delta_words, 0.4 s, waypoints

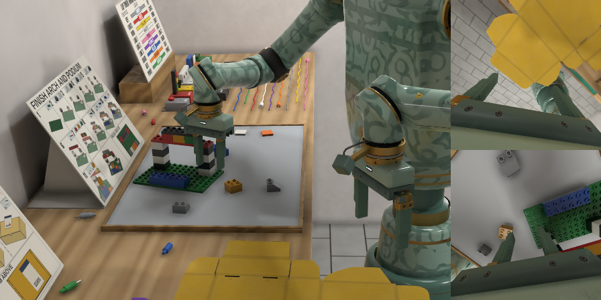R -74 658 1561, -3 100 0, -86 -2 52, 48. L 224 567 1040, 0 100 0, -35 0 94, 110. Base. Camera 736, -2 37 93, 100 6 0

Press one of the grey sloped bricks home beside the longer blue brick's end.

R right 34 up 2 near 7 tipaway 1 ccw 28 L right 0 B500500500
